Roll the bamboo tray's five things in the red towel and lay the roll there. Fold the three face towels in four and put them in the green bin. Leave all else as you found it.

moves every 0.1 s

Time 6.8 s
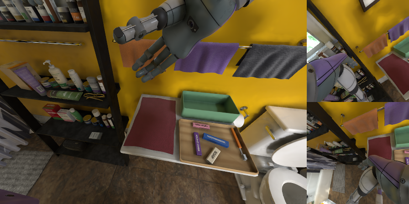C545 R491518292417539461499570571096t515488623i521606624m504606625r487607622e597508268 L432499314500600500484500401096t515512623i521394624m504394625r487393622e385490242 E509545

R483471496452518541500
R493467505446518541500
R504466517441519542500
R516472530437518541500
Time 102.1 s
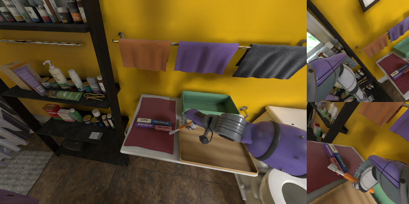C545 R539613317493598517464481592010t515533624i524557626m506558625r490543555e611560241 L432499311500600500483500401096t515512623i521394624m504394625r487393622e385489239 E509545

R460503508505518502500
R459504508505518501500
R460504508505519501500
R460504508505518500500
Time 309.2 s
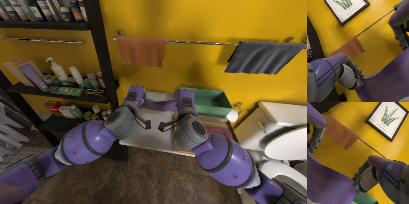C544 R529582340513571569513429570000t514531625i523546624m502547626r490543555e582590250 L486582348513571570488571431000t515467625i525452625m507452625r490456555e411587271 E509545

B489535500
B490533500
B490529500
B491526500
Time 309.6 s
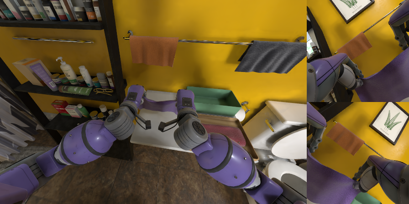C544 R531583338511571570511429570000t514531625i523546624m502547626r490543555e585591249 L488583345511571570489571430000t515467625i525452625m507452625r490456555e414588266 E509545

B493522500
B495517500
B496512500
B498507500
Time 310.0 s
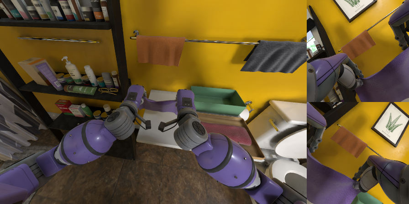C544 R532582344511571570511429570000t514531625i523546624m502547626r490543555e585591255 L488582351512571570489571430000t515467625i525452625m507452625r490456555e413588272 E509545

hold
hold
hold
hold
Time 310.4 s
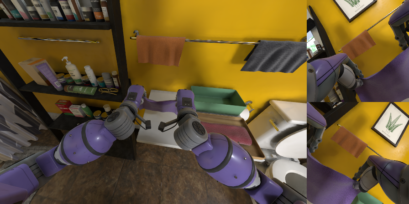C544 R532582344511571570511429570000t514531625i523546624m502547626r490543555e584591255 L489582351512571570489571430000t515467625i525452625m507452625r490456555e413588272 E509545

hold
hold
hold
hold
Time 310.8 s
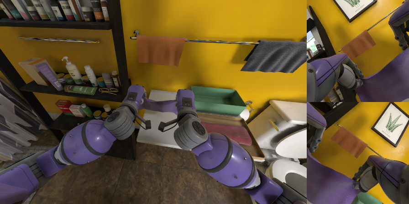C544 R532582344511571570511429570000t514531625i523546624m502547626r490543555e585591255 L489582351512571570489571430000t515467625i525452625m507452625r490456555e413588272 E509545

hold
hold
hold
hold
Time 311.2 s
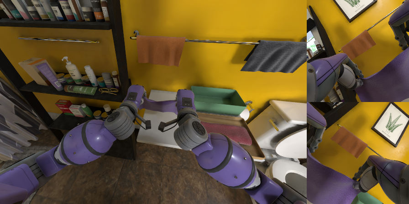C544 R532582344511571570511429570000t514531625i523546624m502547626r490543555e585591255 L489582351512571570489571430000t515467625i525452625m507452625r490456555e413588272 E509545

hold
hold
hold
hold
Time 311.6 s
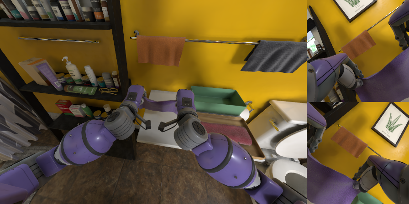C544 R532582344511571570511429570000t514531625i523546624m502547626r490543555e585591255 L489582351512571570489571430000t515467625i525452625m507452625r490456555e413588272 E509545

hold
hold
hold
hold
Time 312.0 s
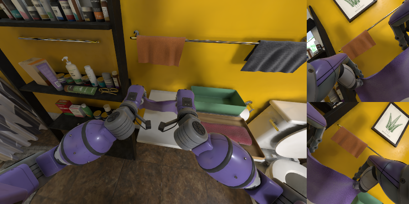C544 R532582344511571570511429570000t514531625i523546624m502547626r490543555e585591255 L489582351512571570489571430000t515467625i525452625m507452625r490456555e413588272 E509545

hold
hold
R500503500 L500503501
R500506501 L500506501
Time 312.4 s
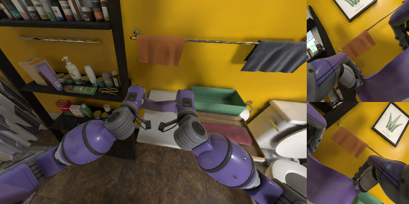C544 R532583344511571570511430570000t514531625i523546624m502547626r490543555e585591255 L489583351511571570489571430000t515467625i525452625m507452625r490456555e413588272 E509545

R501512502 L499512502
R501517503 L499517503
R501523504 L498523504
R501526504 L498526503
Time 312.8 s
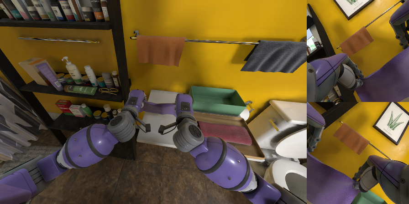C544 R532591346511571570511429570000t514531625i523546624m502547626r490543555e584592252 L488591353511571570489571430000t515467625i525452625m507452625r490456555e413589269 E509545

R500528502e500504491 L498528502e499504491
R500527499e500504491 L499527499
R500525495e500504490 L499524495
R498524490 L498524491
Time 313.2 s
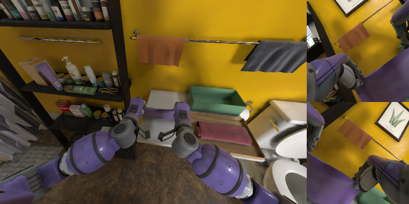C544 R532602344511571570511429570000t514531625i523546624m502547626r490543555e584594248 L487602352512571570489571430000t515467625i525452625m507452625r490456555e413591265 E509545

R498521486501500500500 L498522487
R497521483 L497521483501500500500
R497519482501500500500 L497519481
R497519481501500500500 L497518481
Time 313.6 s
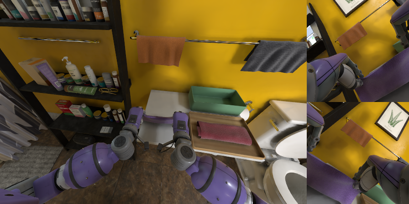C544 R531611337511570571511428569000t514531625i523546624m502547626r490543555e584597241 L486611344512570571489572431000t515467625i525452625m507452625r490456555e412594257 E509545

R497518481e501503486 L497517481501500500500
R497517480501500500500 L497517480
R497516479 L497517479501500500500e495500485
R497516480501500499500 L497516480
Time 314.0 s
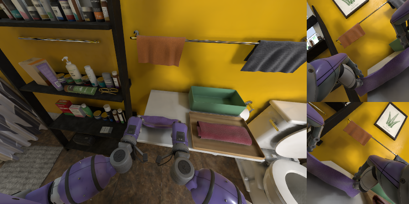C544 R530617330511569571511428568000t514531625i523546624m502547626r490543555e584598235 L485617337512569571489572432000t515467625i525452625m507452625r490456555e410594250 E509545

R497515481 L497515481
R497514481 L496514481501500500500
R497512481501500500500 L497512481
R496511482 L497511482501500500500
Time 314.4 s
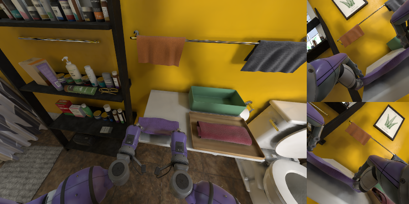C544 R528623321512568572511427567000t514531625i523546624m502547626r490543555e583599228 L484623328512568572489573433000t515467625i525452625m507452625r490456555e409594244 E509545

R497509483501500500500 L497509483
R498507485e501500493 L497508485501500500500
R498507486e501500494 L498507486
R498505488e500500494 L498505488
